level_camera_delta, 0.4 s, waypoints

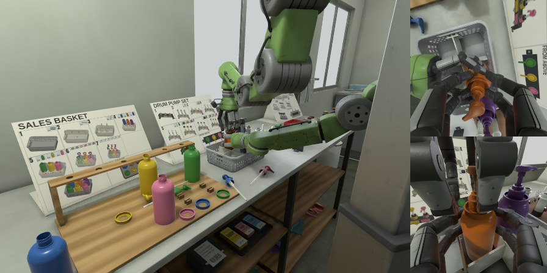R 121 340 1003, -31 24 92, 95 0 32, 47, tips 19 -31 146, 18 32 146, -18 35 146, -18 -35 146. L 107 289 998, 1 100 0, -48 1 88, 22, tips 18 19 146, 18 -19 146, -18 -21 147, -18 18 147. Base. Camera 1276, 0 31 95, 100 0 0

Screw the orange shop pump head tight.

R501500500500500500485t499521493i500467489m500463487r500538487 L499501513501594500501t500500500i500500500m500513496r500491497 B500500500
